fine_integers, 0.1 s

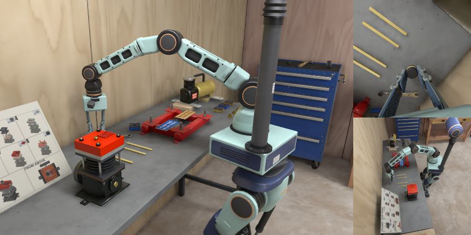R 596 316 68, 1 0 -100, 47 88 1, 32. Base. Camera -493 1010 605, 63 -70 -34, -74 -67 2
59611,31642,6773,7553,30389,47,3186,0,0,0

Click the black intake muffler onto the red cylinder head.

56261,33923,10200,7548,30409,19,2021,-21,14,1
